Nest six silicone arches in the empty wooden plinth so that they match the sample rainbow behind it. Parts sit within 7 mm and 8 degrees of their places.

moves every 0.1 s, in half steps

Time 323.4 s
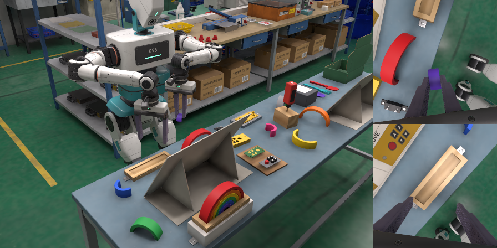C530 R467691544500600500404500529100e395621565 L495688589500600500407500537025e536632652

hold
hold
hold
B503500496
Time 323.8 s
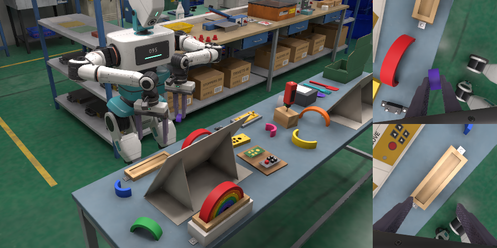C530 R467691544500600500404500529100e395621565 L495688589500600500407500537025e535632652

B510500486
L500500500 B521499470
R498502496 L499500498 B532499455
L498502496502502499500 B541498444
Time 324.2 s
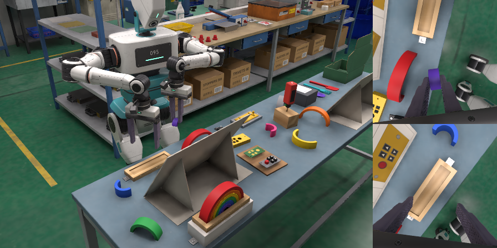C530 R457691533500600500408500539100e389621563 L490688575500600500412500547025e537632637

B547497436
R499502498 L499500498 B550497431
R497502499 B550497430
B547497433
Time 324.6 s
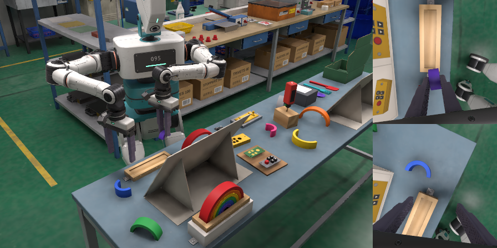C530 R436692514500600500418500557100e376621557 L477688548500600500424500565025e535632600

B542497440
B535498451
R501498502 B526499464
R503498501 B515500479
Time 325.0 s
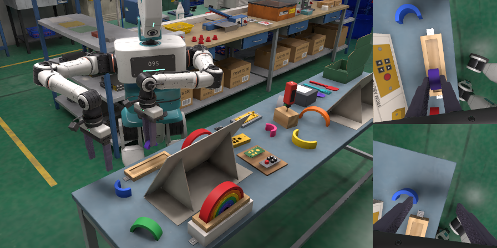C530 R420692504500600500426500568100e365621555 L465688532500600500433500574025e528632572

L502498504
R504498503 L504498503498498501500
hold
hold
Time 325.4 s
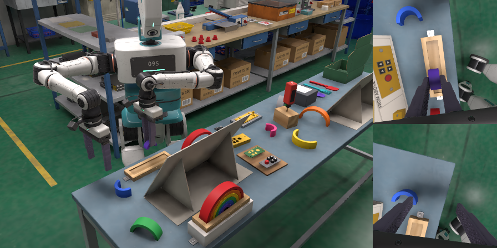C530 R420691504500600500427500568100e365621555 L465688532500600499433500574025e529632571

hold
hold
hold
L497514499
L496532500
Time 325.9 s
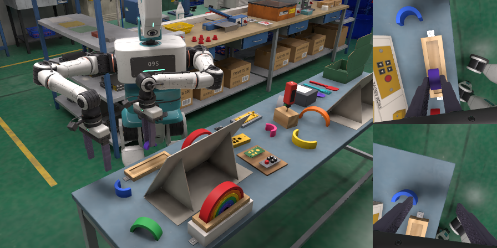C530 R420691504500600500427500568100e365621555 L465689532500600500433500574025e528632571

L494556501
L493572499500502500500
L495570498
L496560497
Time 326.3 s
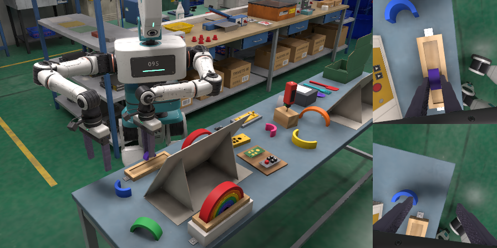C530 R420692504500600500427500568100e365621555 L463703532500600500433500575025e528640571

L497544499
L498532501
L500518500
L502510499
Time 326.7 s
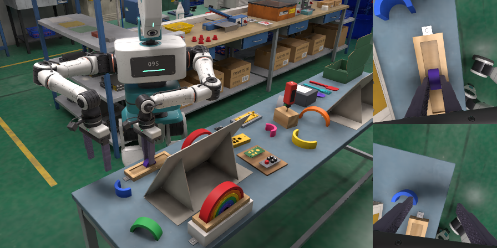C530 R420691504500600500427500568100e365621555 L463710532500600500433500575025e527644571

hold
hold
L500502500500500500538
hold
hold
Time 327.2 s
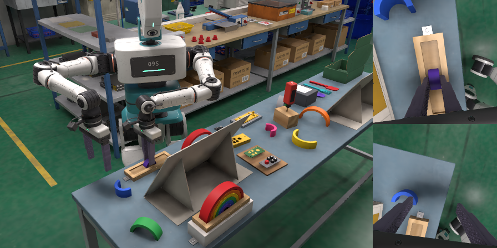C530 R420692504500600500427500568100e365621555 L463710532500600500433500575035e527644571

hold
hold
hold
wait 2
R507500488 L500484500
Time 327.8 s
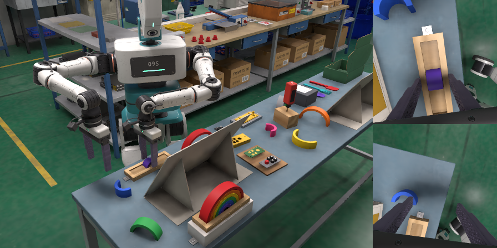C530 R420691504500600500427500568100e365621555 L463711532500600500433500575063e527644571

R515500471 L500464500
R525500447 L499438503e504464498
R537500430 L497420513e503450496
R551500441 L490428538e509460500
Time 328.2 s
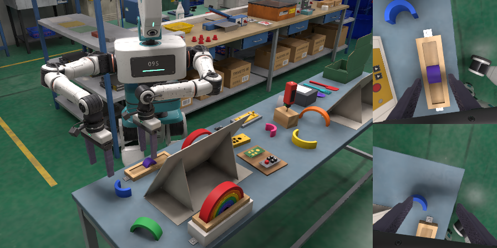C530 R425691493500600501427500568100e376622550 L463698533500600499433500575063e528637570

R559500466 L486450563
R566504499 L487474564
R565516524498502501500 L492494551
R549532527 L495500527
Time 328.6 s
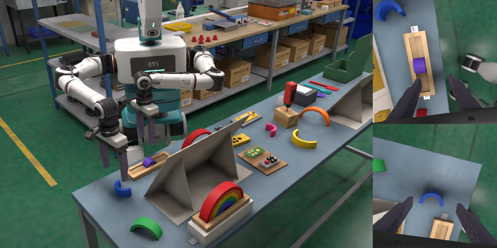C530 R439693492500600501427500568100e388623546 L460691545500600499433501575063e530635571

R532544520 L497500508
R514542511
R504532505
R500516500
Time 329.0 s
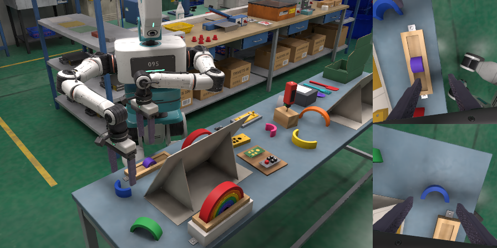C530 R443701494500600500427500569100e389627546 L460691546500600500433500575063e530635571

R500506500
hold
hold
R500510500
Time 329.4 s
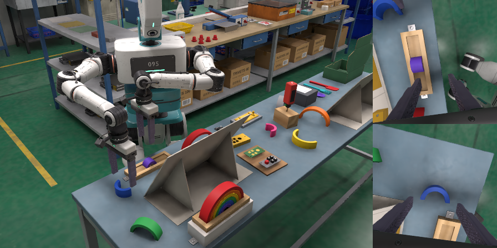C530 R443702494500600500427500569100e389627546 L460691546500600500433500575063e530635571

R500522500
R497536499
R499544498
R500546500
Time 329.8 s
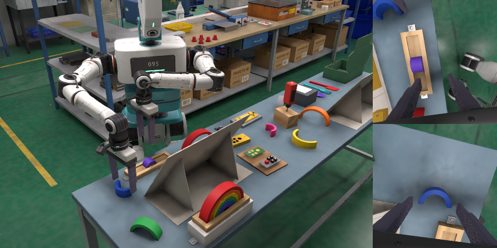C530 R443711494500600500427500569100e389631545 L460691546500600500433500575063e530635571

R500538500500500500461
R500524500
R500512500
hold
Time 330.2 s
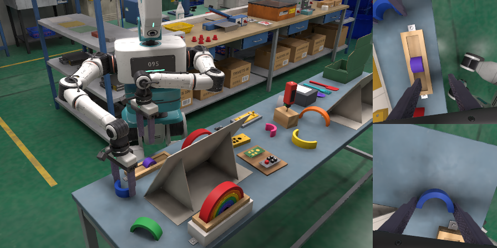C530 R443715494500600500427500569077e390634545 L460691546500600500433500575063e530635571

hold
R500502500
hold
hold
hold
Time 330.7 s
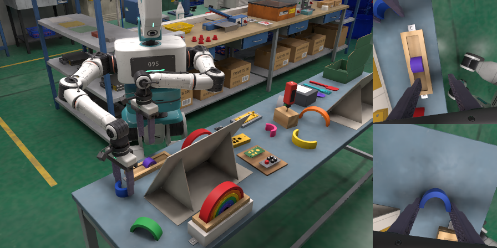C530 R443715494500600500427500569065e390634545 L460691546500600500433500575063e530635571

R500492500500500500495 L511492499499496503500
R500478500 L526480498499492507500
R500448500 L548462494499488516500
R502420499e495456504 L568448493499484521500
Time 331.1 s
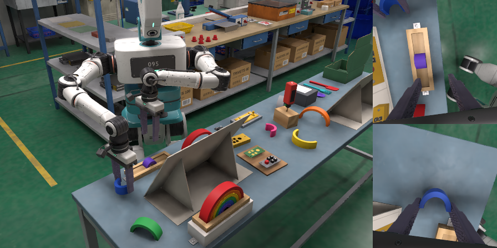C530 R443710494500600500427500569065e389631545 L465687545494600499430496571063e539635573

R506404504499496498500e495450504 L579438492502480521500
R513402509497488495500e490452507 L581434493503478523500
R530420521494470487500 L583434493503478525500
R549440532491454482500 L585434492505478524500
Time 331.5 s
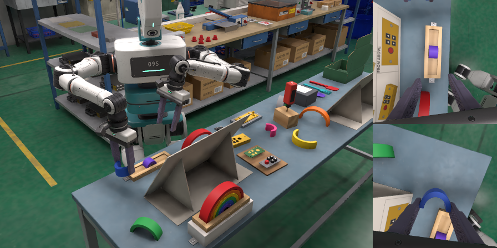C530 R446690497505600497420506560064e386621547 L483673544476597497421482559063e560634582

R562458541485442478500 L584434490505480524500
R571468545479434475500 L582432491506480526500
R576474550474430475500 L583432493508480525500
R576474550472432478500 L583434493509480522500
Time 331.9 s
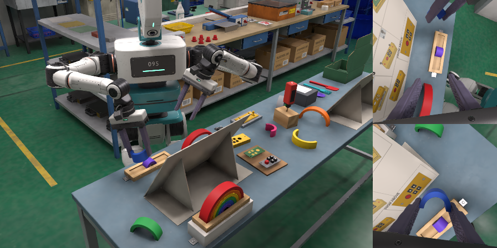C530 R461682506525596489405527513064e378621549 L502658542458591496418464545063e574634593

R575470548468434480500 L581436492509482522500
R573468549465436479500 L574442492509484522500e527486531
R574470551461436479500 L555456495506488517500
R574472551455438482500e490504503 L534472497504492509500
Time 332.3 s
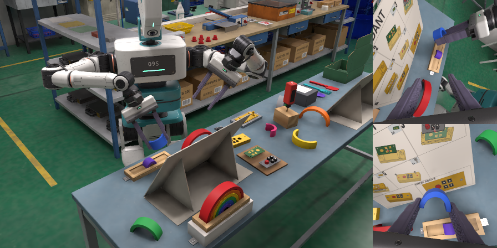C530 R478676517547587482416536459064e374623550 L518645541444583495421448532063e580632600

R573468549452442484500 L514486497502496504500
R573468549448444485500
R573468549446448486500
R573468549445450487500 L500502500
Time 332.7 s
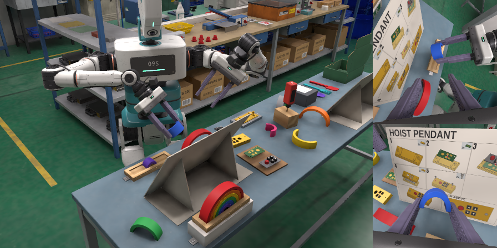C530 R494669528565572474447518417064e375623549 L519643540443582495421447531063e580631601

R569468549443454488500
R563470547444460490500
R548476534456472493500
R530486521473484495500
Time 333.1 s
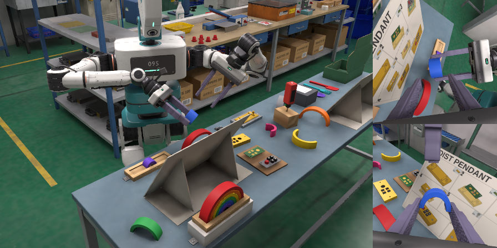C530 R507663537577556470474485405064e381624548 L519644540443582495421447531063e580631601

R513494509487492497500
R504498503
hold
hold
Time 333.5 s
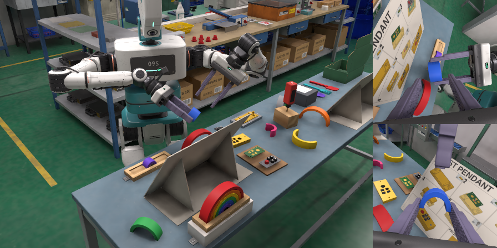C530 R509662539579553470477479405064e381625547 L519644540443582495421447531063e580631601

L494508501
L487518500499498498500
L477532498
L470540499497498499500
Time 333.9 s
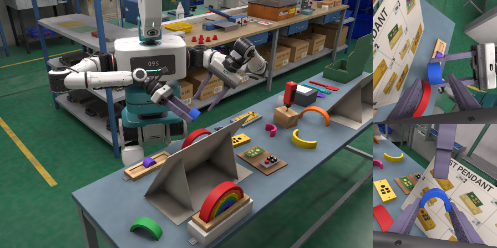C530 R509662539579553470477480405064e381625547 L516649540444583494420448530063e581633601

L472540498
L479530497500498500460
L486520498500500500460
L493512499500500500460
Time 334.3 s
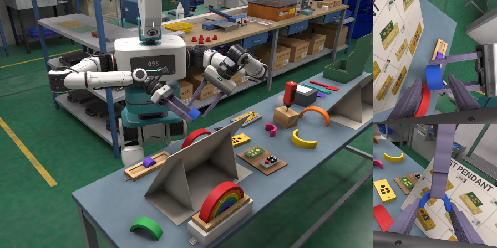C530 R509662538579553470477480405064e381625547 L511655540444583493420448530050e581637601

L497504499500500500460
L500500500500500500480
L500500500
hold
